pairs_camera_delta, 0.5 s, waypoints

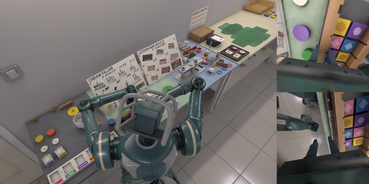R 78 211 1107, 4 67 74, -62 -56 55, 35. L -35 134 1249, 4 68 73, 62 56 -55, 25. Base. Camera 1056, -5 -68 -73

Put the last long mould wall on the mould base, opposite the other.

R: position x=+0 y=+0 z=+0 rotation rx=+0.2 ry=+0.4 rz=+0.0 | L: position x=+0 y=+2 z=+1 rotation rx=+0.2 ry=-0.4 rz=+0.0 grip=-25 | base forward=+0 left=+0 turn_left=+0.0
